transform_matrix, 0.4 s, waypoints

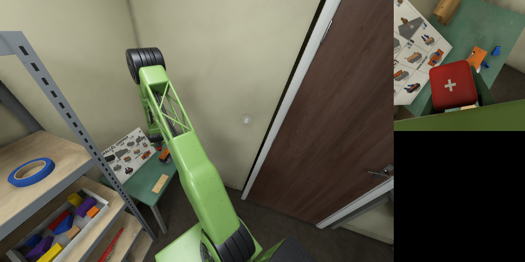R 851 -17 241, 54 -11 -84, -19 -98 0, 42. Base. Camera 12 148 1002, 66 -43 -61, -54 -84 0
matrix: 0.822 -0.195 0.535 0.851 -0.163 -0.981 -0.107 -0.017 0.546 0.000 -0.838 0.241; gripper: 0.042
base: 0.000 0.000 0.000

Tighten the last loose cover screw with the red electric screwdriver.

matrix: 0.826 -0.195 0.529 0.851 -0.165 -0.981 -0.104 -0.017 0.539 -0.001 -0.842 0.237; gripper: 0.033
